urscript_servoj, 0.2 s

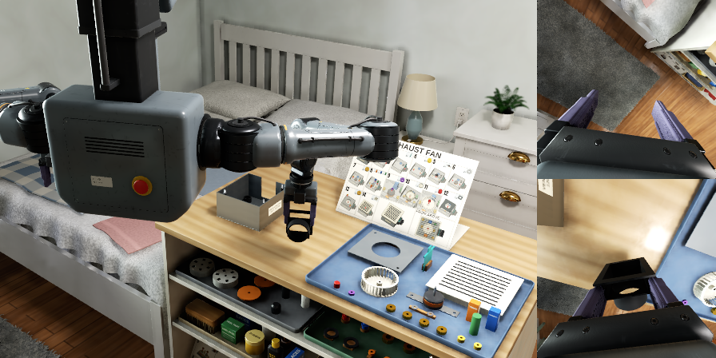R joints 87 72 -103 122 -77 -9 -43, 363 -352 129, 1 0 -100, 5 -100 0, 68. L joints 102 83 -108 128 -84 -3 -46, 331 401 182, 1 0 -100, 0 -100 0, 94. Torso joints 490. Base. Camera -1151 -533 1004, 88 16 -44, 19 -98 2
servoj([1.5226, 1.2494, -1.7899, 2.1344, -1.3476, -0.1573, -0.7533]) # right
rq_move(71) # right
servoj([1.7798, 1.4533, -1.8858, 2.2342, -1.4667, -0.0521, -0.7995]) # left
rq_move(0) # left
set_torso([0.490])
set_base([0.000, 0.000, 0.0000])

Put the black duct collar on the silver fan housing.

servoj([1.5656, 1.1986, -1.8048, 2.1188, -1.3606, -0.1280, -0.8772]) # right
rq_move(99) # right
servoj([1.7790, 1.4531, -1.8865, 2.2334, -1.4650, -0.0527, -0.8003]) # left
set_base([0.000, 0.000, 0.0001])
